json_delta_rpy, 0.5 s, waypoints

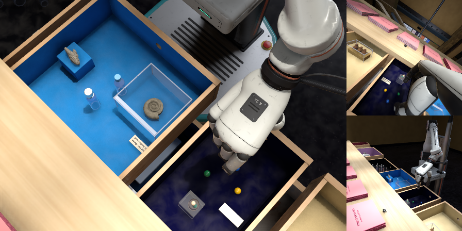R 435 435 179, -1 9 -100, 100 0 -1, 46, tips 21 20 177, 21 113 178, 9 62 105, -14 57 94, -30 55 84. Camera 675 463 960, -23 -22 -95, -69 72 0

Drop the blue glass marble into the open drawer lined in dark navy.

{"done": true}
